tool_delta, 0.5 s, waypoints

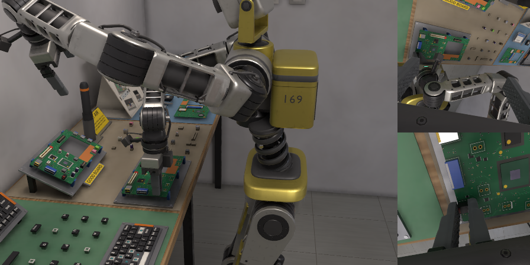R -125 673 1118, 0 100 0, 17 0 98, 13. L -324 326 1091, 19 83 52, -2 -53 85, 110. Base. Camera 1569, -1 41 91, 100 2 0

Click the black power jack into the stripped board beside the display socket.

R500500515500500500487 L500500500 B500500500
